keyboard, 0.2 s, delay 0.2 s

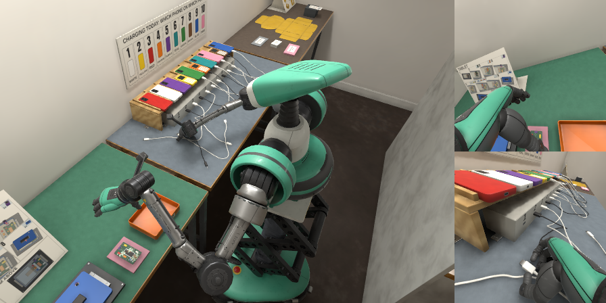R -174 1017 1085, -42 90 13, 32 1 95, 13, tips 18 27 107, 18 66 108, 6 44 74, -10 41 66, -22 39 60. L -296 812 524, 1 98 18, 100 0 -3, 96, tips 15 12 123, 21 -106 124, 4 -106 125, -13 -107 122, -28 -104 102. Base. Camera 1014, 5 72 70, 100 -6 0

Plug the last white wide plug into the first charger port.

R> d1 r1 s2 e4 x3 index 1 -2 0
